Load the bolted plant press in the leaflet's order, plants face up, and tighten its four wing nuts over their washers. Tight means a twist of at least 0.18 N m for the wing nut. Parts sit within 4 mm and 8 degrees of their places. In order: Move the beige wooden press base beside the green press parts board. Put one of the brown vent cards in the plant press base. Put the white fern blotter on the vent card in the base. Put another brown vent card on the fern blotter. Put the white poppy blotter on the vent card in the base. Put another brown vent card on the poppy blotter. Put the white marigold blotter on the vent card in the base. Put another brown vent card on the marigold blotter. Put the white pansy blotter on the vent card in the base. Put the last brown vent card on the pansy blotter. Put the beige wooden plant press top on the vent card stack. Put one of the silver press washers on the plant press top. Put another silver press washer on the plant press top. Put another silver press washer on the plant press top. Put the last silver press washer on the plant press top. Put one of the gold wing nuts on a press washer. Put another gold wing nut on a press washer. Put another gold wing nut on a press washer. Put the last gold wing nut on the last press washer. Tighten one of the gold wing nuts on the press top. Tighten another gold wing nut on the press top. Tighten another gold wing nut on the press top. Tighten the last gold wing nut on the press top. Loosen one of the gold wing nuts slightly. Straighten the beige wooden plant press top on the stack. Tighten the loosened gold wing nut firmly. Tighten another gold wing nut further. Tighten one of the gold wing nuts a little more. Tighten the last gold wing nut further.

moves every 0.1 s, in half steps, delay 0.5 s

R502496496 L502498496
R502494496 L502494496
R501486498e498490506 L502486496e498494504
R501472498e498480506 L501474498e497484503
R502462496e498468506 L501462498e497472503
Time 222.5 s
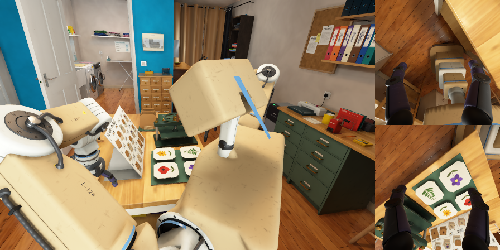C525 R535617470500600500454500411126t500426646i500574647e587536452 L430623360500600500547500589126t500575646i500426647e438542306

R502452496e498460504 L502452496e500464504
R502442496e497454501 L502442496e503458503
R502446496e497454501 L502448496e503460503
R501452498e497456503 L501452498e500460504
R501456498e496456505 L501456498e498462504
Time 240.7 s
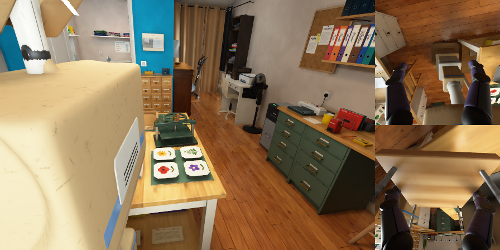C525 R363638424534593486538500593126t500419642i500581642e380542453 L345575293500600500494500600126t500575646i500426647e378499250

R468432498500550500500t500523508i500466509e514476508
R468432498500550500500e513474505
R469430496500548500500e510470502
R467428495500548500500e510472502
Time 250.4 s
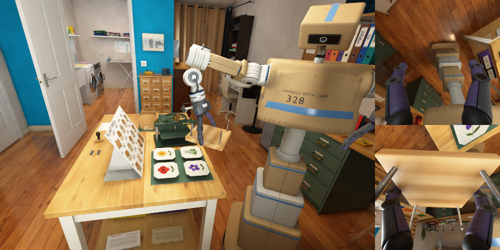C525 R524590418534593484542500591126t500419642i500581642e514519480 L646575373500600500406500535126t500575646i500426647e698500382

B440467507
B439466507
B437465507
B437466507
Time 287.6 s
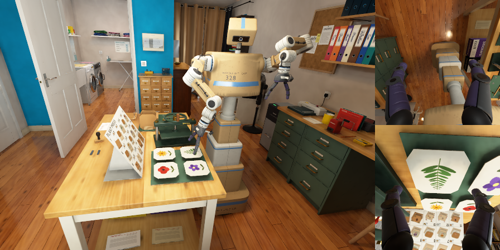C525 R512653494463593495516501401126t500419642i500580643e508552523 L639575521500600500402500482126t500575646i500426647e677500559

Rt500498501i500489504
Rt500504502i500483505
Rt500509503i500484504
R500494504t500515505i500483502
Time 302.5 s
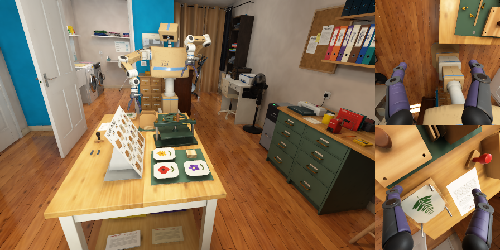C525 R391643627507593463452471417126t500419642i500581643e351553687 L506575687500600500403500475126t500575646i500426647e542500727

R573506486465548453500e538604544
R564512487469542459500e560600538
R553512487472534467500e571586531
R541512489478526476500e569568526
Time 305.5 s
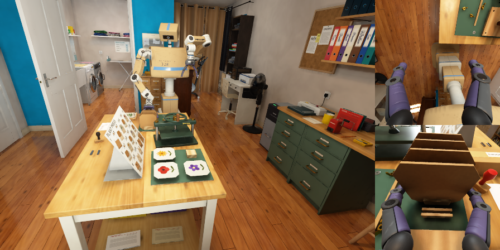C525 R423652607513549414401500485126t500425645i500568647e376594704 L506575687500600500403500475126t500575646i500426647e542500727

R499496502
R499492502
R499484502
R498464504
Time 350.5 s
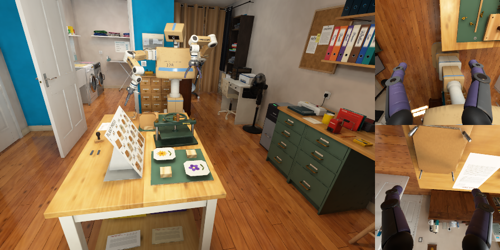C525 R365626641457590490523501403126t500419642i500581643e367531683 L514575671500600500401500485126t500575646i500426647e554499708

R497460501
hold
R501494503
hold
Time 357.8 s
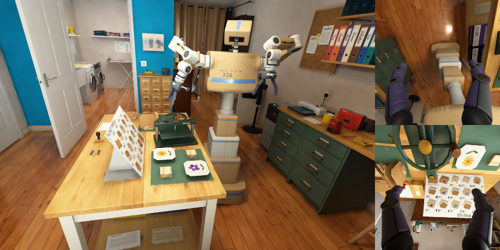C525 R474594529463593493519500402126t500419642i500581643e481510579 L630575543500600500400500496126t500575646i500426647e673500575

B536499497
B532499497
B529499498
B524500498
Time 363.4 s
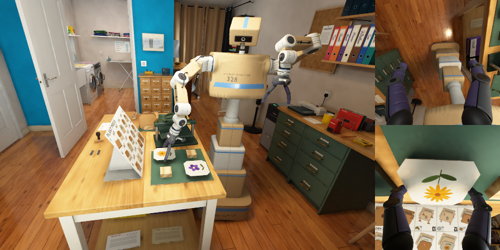C525 R470662486463593494517500401126t500429645i500572645e489559530 L628575500500600500400500499126t500575646i500426647e672499531

Rt500515505
hold
Rt500512504i500483503
hold
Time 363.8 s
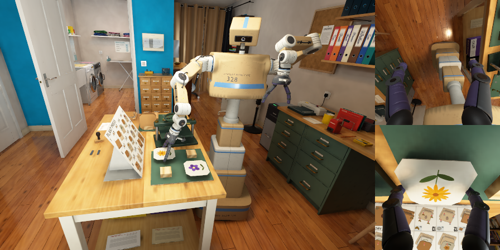C525 R470662486463593494517500401126t500425645i500567648e489559530 L628575500500600500400500499126t500575646i500426647e672499531

R503490503
R503478503
R501450503t500513504
R501426503
R501412503
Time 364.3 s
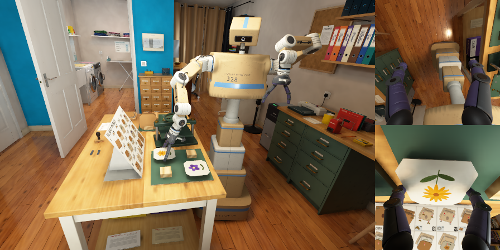C525 R470662486463593494516500401125t500426646i500568647e489559530 L628575500500600500400500499126t500575646i500426647e672499531

R503412503e481444503
R503438503
R501464503
R500486504
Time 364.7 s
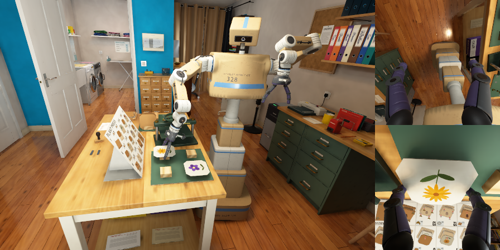C525 R470653486463593493517500401125t500426646i500568647e484553531 L628575500500600500400500499126t500575646i500426647e672499531

hold
R503496503
hold
hold
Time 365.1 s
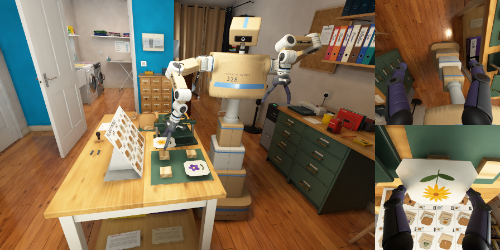C525 R470641486463593493517499401125t500426646i500568647e481544532 L628575500500600500400500499126t500575646i500426647e672499531

hold
B500502500
B498509500
B497519500
B495530500
B493539500
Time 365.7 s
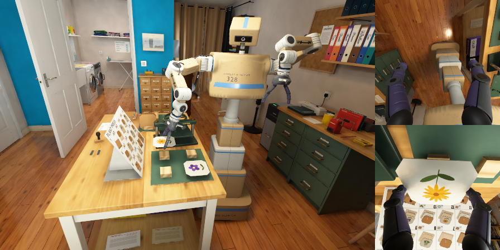C525 R470641487463593494517500401125t500426646i500568647e481544532 L628575500500600500400500499126t500575646i500426647e672499531

B492547500
B491555500
B490562499
B488568499
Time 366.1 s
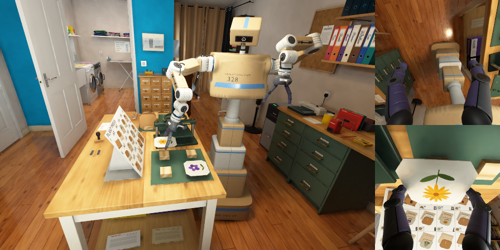C525 R475641487464593494517500401125t500426646i500568647e488544533 L632575500501600500400501499126t500575646i500426647e680499532

B488570500
B488571500
B488572500
B488568500
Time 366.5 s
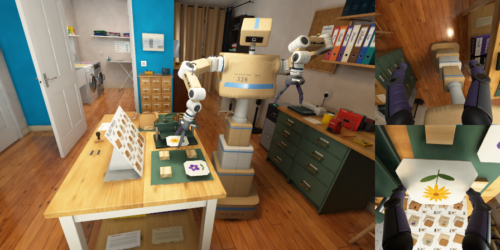C525 R492640490463593494517500401125t500426646i500568647e503544536 L650575504500600500400500499126t500575646i500426647e694499535

B488566500
B489561500
B491553500
B492546500
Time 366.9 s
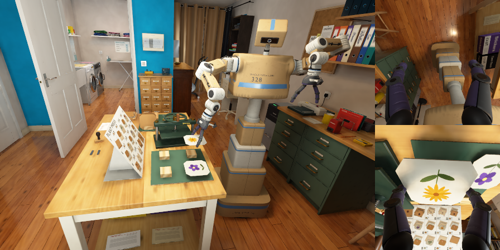C525 R520641496463593494516500401125t500426646i500568647e531544541 L678575509500600500400500499126t500575646i500426647e722499540

B494536500
B496527500
B498515500
B498505500
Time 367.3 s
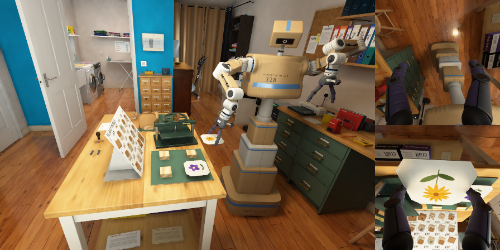C525 R547640501463593494516500401125t500426646i500568647e557544546 L705575514500600500400500499126t500575646i500426647e748499545

B493500501
B485499503
B475498505
B465498508
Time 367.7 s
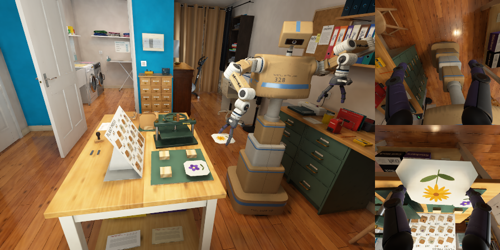C525 R564640504463593494516500401125t500426646i500568647e574544549 L722575517500600500400500499126t500575646i500426647e765499548

B457497510
B450496511
B443496512
B437496514
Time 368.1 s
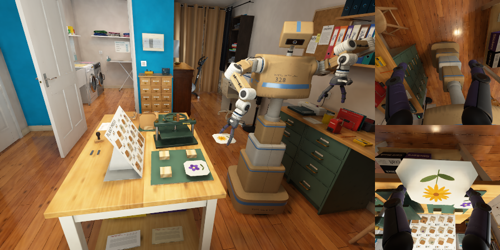C525 R563641506463593494517500401125t500426646i500568647e574544552 L721575519500600500400500499126t500575646i500426647e766499551

B432496515
B428495516
B427495516
B424495517
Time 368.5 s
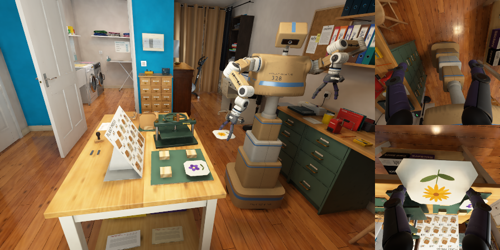C525 R566640522464593492520500402125t500426646i500568647e574544571 L723575540500600500400500496126t500575646i500426647e766499576

B425495516
Rt500514504i500484503 B429495515
B431495515
B436496515
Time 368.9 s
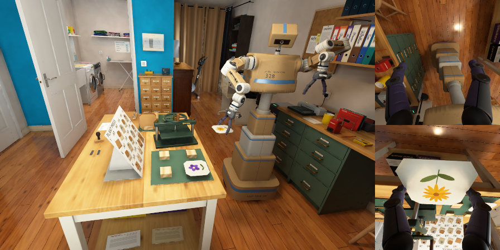C525 R567640542464593491523500403125t500426646i500568647e574544588 L724575566500600500400500492126t500575646i500426647e766499599

B442496513
B449497511
B456497510
B465498508
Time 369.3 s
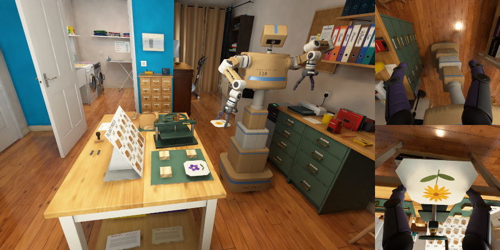C525 R568641566464593489528500404125t500426646i500568647e573544613 L723575598500600500401500487126t500575646i500426647e763499633

B473498506
B483499503
hold
B497498501
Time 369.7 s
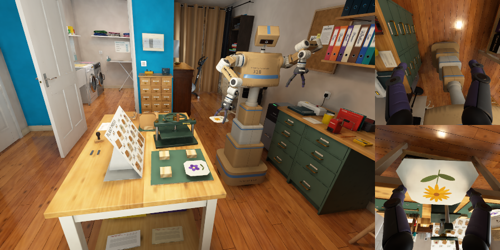C525 R568641586465593488531500405125t500427646i500568646e572544633 L722575623500600500401500484126t500575646i500426647e760499660

B497495501
B495491501
B494487502
B491483503
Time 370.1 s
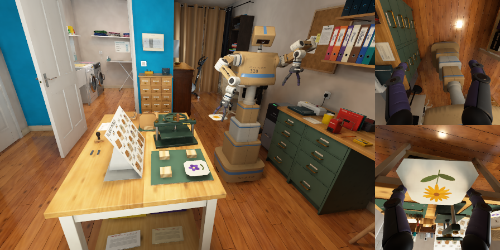C525 R567641596465593487533500406125t500427646i500568646e571544642 L721575636500600500402500482126t500575646i500426647e758500674

B488478503
B486475503
B484472504
B482468504
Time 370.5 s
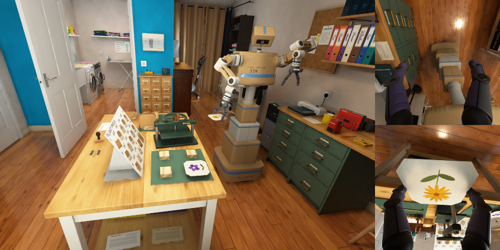C525 R565641596465593487533500406125t500427646i500568646e567544644 L718575637500600500402500481126t500575646i500426647e755499675

B480464504
B478462505
B477459506
B475455506
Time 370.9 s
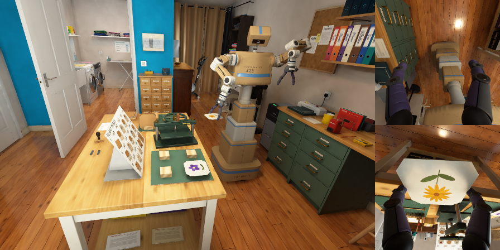C525 R558641599465593487534500406125t500427646i500568646e560544645 L711575640500600500402500481126t500575646i500426647e748499678

B474454506
B472452506
B471449507
B470446507
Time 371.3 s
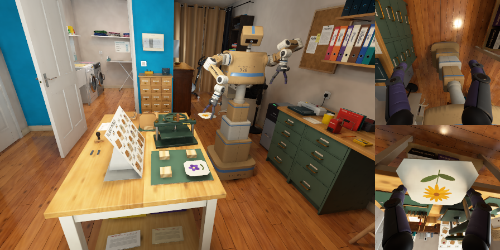C525 R544641602465593487535500406125t500427646i500568646e546544649 L696575646500600500402500479126t500575646i500426647e733499685

B469446507
B469445507
B468444508
B468442508
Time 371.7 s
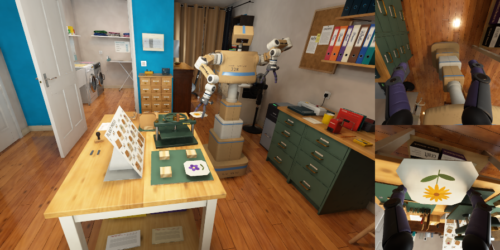C525 R526641607466593486537500407125t500427646i500568646e527544654 L677575653500600500402500478126t500575646i500426647e714499693

B468443507
B468443507
B468443508
B469445508
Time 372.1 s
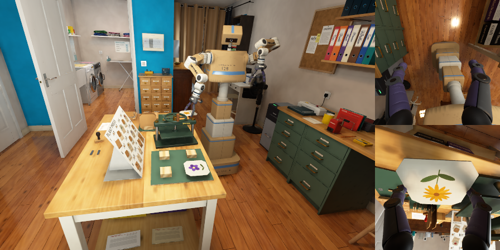C525 R504641612466593485539500408125t500427646i500568646e504544659 L655575661500600500403500476126t500575646i500426647e690499701

B469445507
B469445507
B470446507
B471449507
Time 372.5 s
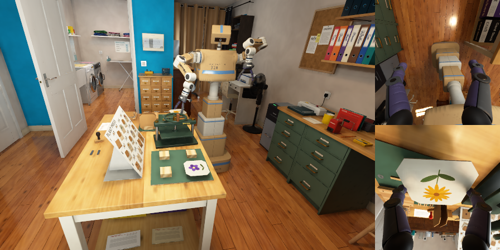C525 R481641617466593485541500409125t500427646i500568646e480544664 L631575669500600500404500474126t500575646i500426647e665499710

B472450507
B473452506
B475455506
B476459506
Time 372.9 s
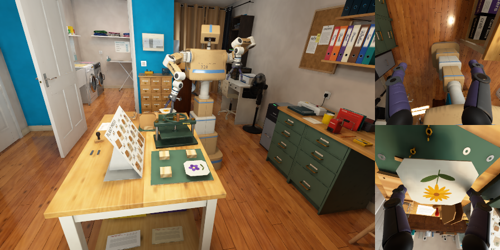C525 R456641622467593484543500410125t500427646i500568646e451544669 L604575678500600500404500471126t500575646i500426647e635499720

B478461505
B479464504
B481467504
B483471504
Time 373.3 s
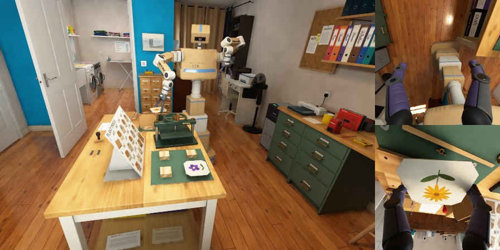C525 R436641625467593483545500410125t500427646i500568646e431544672 L584575684500600500405500470126t500575646i500426647e614499727

B486475504
B488479503
B490482502
B492486502
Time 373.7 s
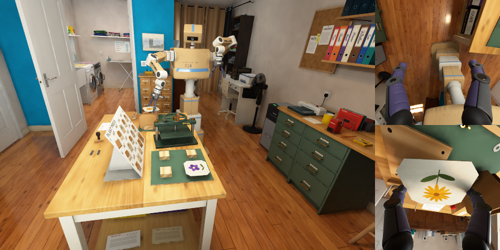C525 R423641627467593483546500411125t500427646i500568646e419544674 L569575688500600500405500468126t500575646i500426647e602499731

B495490502
B497495501
hold
hold
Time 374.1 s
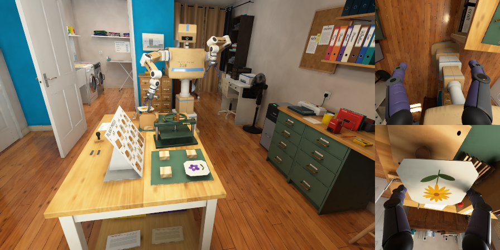C525 R412641629467593483547500412125t500427646i500568646e408544675 L558575691500600500405500467126t500575646i500426647e590499734

hold
hold
hold
hold
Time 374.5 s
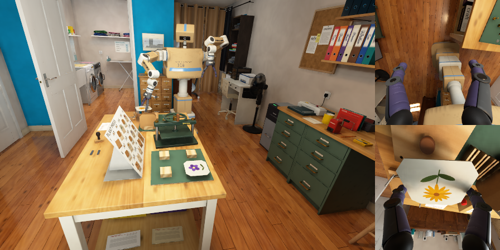C525 R408641629467593482547500412125t500427646i500568646e404544676 L553575692500600500406500467126t500575646i500426647e585499735

hold
hold
R478488511500506500500
R449484518500514500500
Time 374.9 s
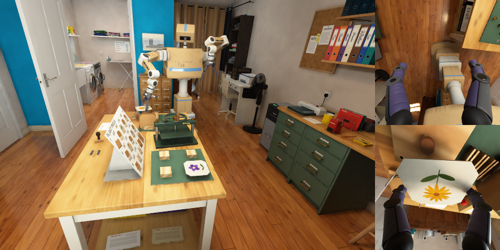C525 R408641629467593482547500412125t500427646i500568646e403544676 L553575692500600500406500467126t500575646i500426647e585499735

R414488530500520500500
R392498538500524500500
R386508542500526500500
R391514540499524502500
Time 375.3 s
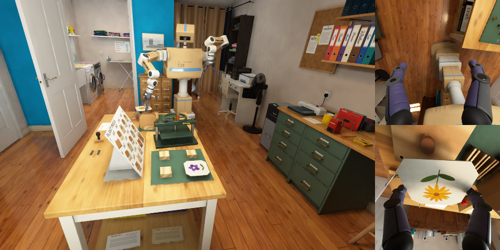C525 R408641630467593482547500412125t500427646i500568646e402544676 L553575692500600500406500467126t500575646i500426647e585499735

R409518532499520502500
R427522526499516502500
R451520519500510500500
R471516512500506500500
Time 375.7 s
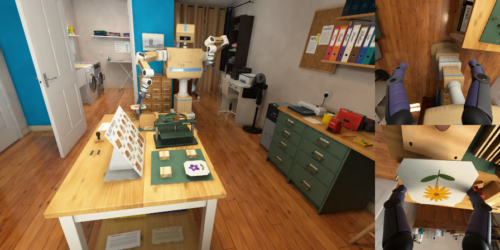C525 R389640635465593488533500406125t500427646i500569646e389544683 L553575692500600500406500467126t500575646i500426647e585499735

R488506508
hold
R501496503
R501496503
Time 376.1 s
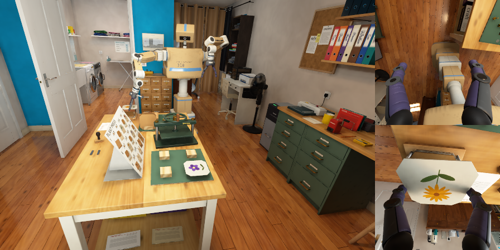C525 R373644641463593492521500402125t500427646i500569646e384546686 L553575692500600500406500467126t500575646i500426647e585499736

hold
hold
R502500501
R503506499502500501500
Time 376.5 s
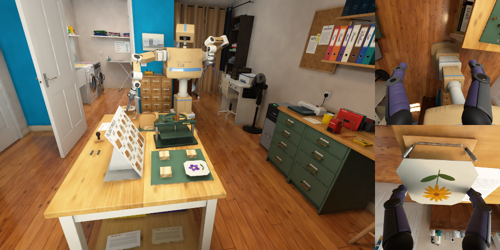C525 R369646642463593493519500402125t500427646i500569646e383547687 L553575692500600500406500467126t500575646i500426647e585499735

R504514500504500502500
R504520502
R501530503e528518484
R501538503e530524484
R501538503e525532491
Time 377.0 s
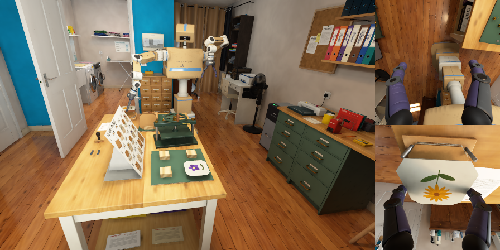C525 R369647642463593493519500402125t500427646i500569646e383547687 L553575692500600500406500467126t500575646i500426647e585499735

R500538504t500509503i500487503
R501524503t500503501i500496501
R501510503t500499500i500501500
R503500503t500497499i500503500
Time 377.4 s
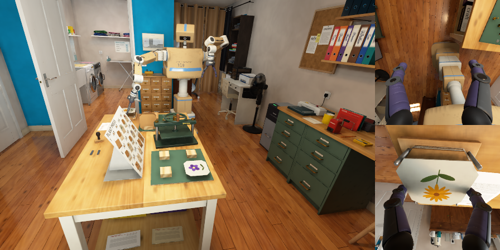C525 R369653641463593495519502402125t500427646i500569646e387550685 L553575692500600500406500467126t500575646i500426647e585499735

Rt500495498i500505500
R501488503t500491494i500511496
R502480501498502499500t500495497i500508497
R509462493494508493500
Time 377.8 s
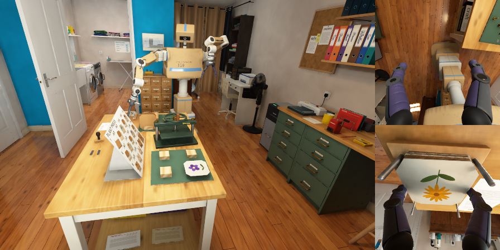C525 R369660641463593495519502402126t500426646i500570646e391556684 L553575692500600500406500467126t500575646i500426647e585499736

R521448480489516485500t500501501
R536444465481528473500
R549452455474538463500
R558462454468544457500
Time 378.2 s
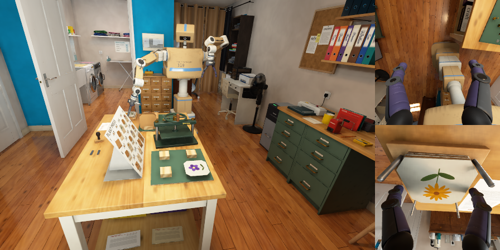C525 R369659641463593495519502402126t500419642i500578644e391556684 L553575692500600500406500467126t500575646i500426647e585499736

R561470456467546454500
R564476459465548453500
R566480460465548453500
R567484463465546453500
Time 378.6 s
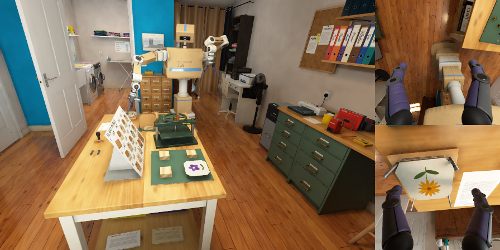C525 R374651635475596490504490401126t500419642i500580643e386550685 L553575692500600500406500467126t500575646i500426647e585499735

R567488463465546453500
R569490463466548451500e489518517
R571494464466546451500
R573496463463546453500
